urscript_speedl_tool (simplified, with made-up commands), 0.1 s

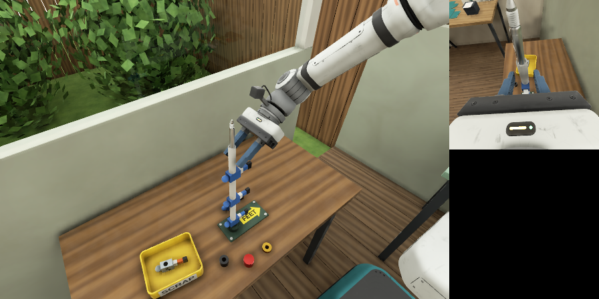R 13 417 423, -66 57 -48, -59 1 81, 40. Camera 751, -2 68 73, 100 3 0

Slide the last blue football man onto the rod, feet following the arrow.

speedl(in_tool([-0.056, -0.005, -0.159, 0.00, 0.00, 0.00]), a=5)
rq_move(144)
